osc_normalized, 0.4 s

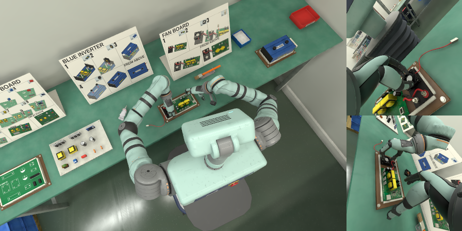R 392 -133 86, 0 0 -100, 65 76 0, 81, tips 13 -10 103, 18 89 104, 3 90 105. L 387 26 34, 0 1 -100, 100 9 0, 21, tips 13 -23 105, 18 -55 105, 3 -56 105. Base. Camera 3 156 1177, 29 -12 -95, -40 -91 -1

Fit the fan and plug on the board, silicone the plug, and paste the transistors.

[0.007, 0.000, -0.004, 0.000, 0.000, 0.000, -1.00, 0.000, 0.000, 0.000, 0.000, 0.000, 0.000, 0.000, 0.000, 0.000, 0.010, -0.004, 0.055, 0.000, -0.005, 0.000, 0.45, -0.007, 0.003, 0.003, 0.000, 0.000, 0.000, 0.000, 0.000, 0.000, 0.000, 0.000, 0.000]
